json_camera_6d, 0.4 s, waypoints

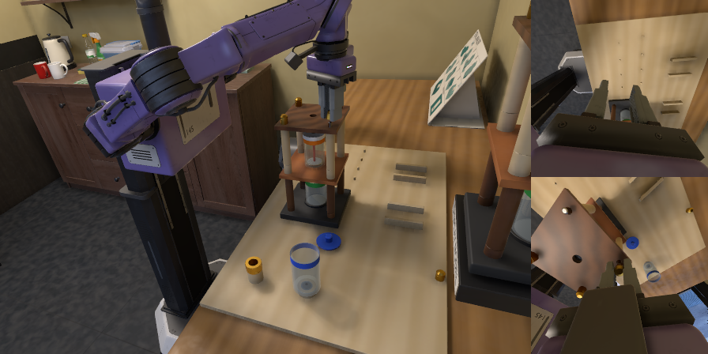R 143 -140 776, 11 84 53, 61 37 -70, 17. L 211 -271 1077, 10 84 53, 79 26 -56, 38. Base. Camera 627, -10 -84 -53
{"right": {"position": [0.143, -0.140, 0.776], "rotation": [0.786, -0.397, 0.473, 0.609, 0.366, -0.704], "gripper": 0.017}, "left": {"position": [0.211, -0.271, 1.077], "rotation": [0.609, -0.475, 0.636, 0.787, 0.258, -0.561], "gripper": 0.038}, "base": [0.000, 0.000, 0.000]}

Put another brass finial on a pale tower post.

{"right": {"position": [0.144, -0.134, 0.780], "rotation": [0.786, -0.397, 0.473, 0.609, 0.366, -0.704], "gripper": 0.000}, "left": {"position": [0.211, -0.271, 1.077], "rotation": [0.609, -0.473, 0.637, 0.786, 0.257, -0.562], "gripper": 0.038}, "base": [0.000, 0.000, 0.000]}
